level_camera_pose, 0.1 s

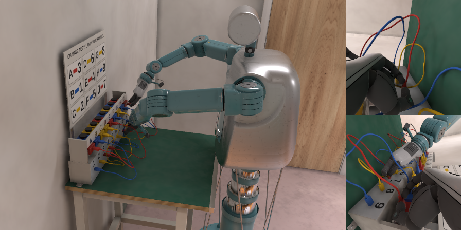R -179 700 1551, -56 82 7, -12 1 -99, 4, tips 18 33 107, 20 58 108, 6 46 62. L -185 795 1444, -61 77 20, -27 4 -96, 4, tips 17 -33 107, 18 -59 109, 6 -45 62. Base. Camera 847, 2 43 90, 100 -5 0
R455675638444582507488501401004t500500500i500500500m500500500 L454699611439577520473504404004t500500500i500500500m500500500 B500500500

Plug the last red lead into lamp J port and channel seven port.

R454675638443582506485497401000t501517491i502485490m500500499 L453699611440577520473504404000t502491496i501508495
